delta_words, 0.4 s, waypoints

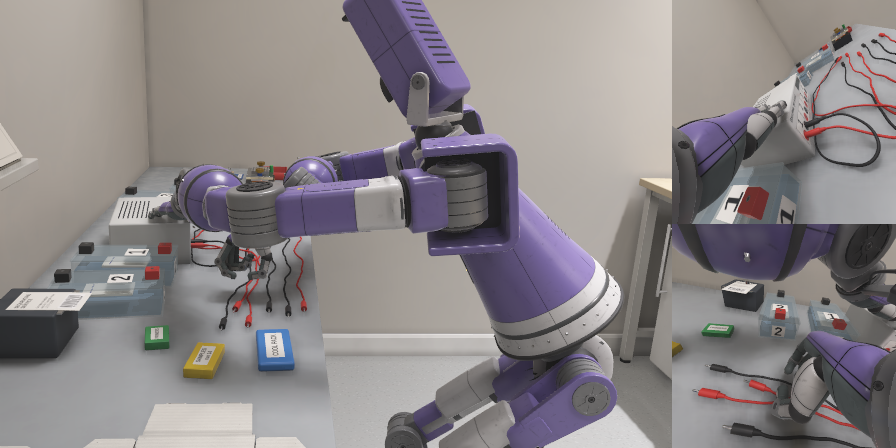R -168 477 1253, -4 91 -41, -100 0 10, 11, tips 17 29 106, 17 65 108, 7 44 74, -10 40 66. L -329 460 1422, -15 97 21, 51 26 -82, 30, tips 56 -104 75, 27 -144 97, 4 -154 101, -18 -145 97. Base. Camera 518, 1 27 96, 100 -4 0

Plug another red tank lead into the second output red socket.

R left 2 down 11 near 16 tipaway 0t499500500i500500500m500500499r500500500 L right 3 down 25 near 6 tipnear 6 tipright 4 close 15i500506506m502528523r501504505 B500500500
